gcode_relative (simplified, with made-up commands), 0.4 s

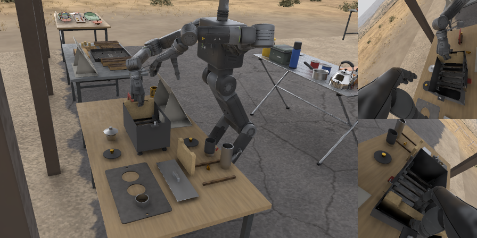R 494 30 180, 1 -13 -99, 5 99 -13, 13, tips 15 32 124, 22 59 126, 6 60 125, -10 43 56, -22 42 51. L 455 339 444, 0 0 -100, -70 71 0, 96, tips 15 12 123, 21 -106 124, 4 -106 125, -13 -107 122, -28 -104 102. Base. Camera 919 1545 883, -36 -81 -45, -92 39 4

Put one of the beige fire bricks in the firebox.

T1 G91 G1 X-0.2 Y2.7 Z-26.2 A-8.1 B0.3 C0.5 S0.0
